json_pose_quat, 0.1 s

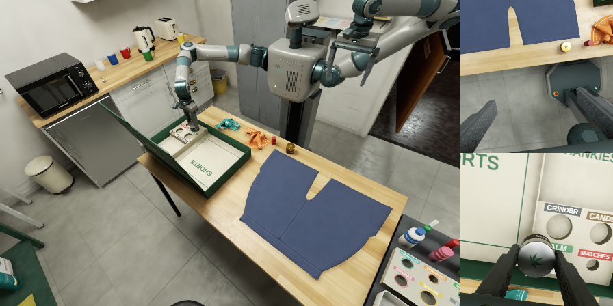R 605 -344 132, -1 0 -100, 0 -100 0, 55. L 271 350 482, 0 0 -100, 0 -100 0, 128. Base. Camera 1166 576 978, -45 -50 -74, -66 75 -11
{"right": {"position": [0.605, -0.344, 0.132], "rotation": [0.001, -1.000, 0.001, 0.004], "gripper": 0.055}, "left": {"position": [0.271, 0.350, 0.482], "rotation": [0.001, 1.000, 0.000, 0.000], "gripper": 0.128}, "base": [0.000, 0.000, 0.000]}

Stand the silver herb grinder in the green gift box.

{"right": {"position": [0.634, -0.382, 0.126], "rotation": [-0.003, -1.000, 0.002, 0.001], "gripper": 0.051}, "left": {"position": [0.270, 0.350, 0.482]}}
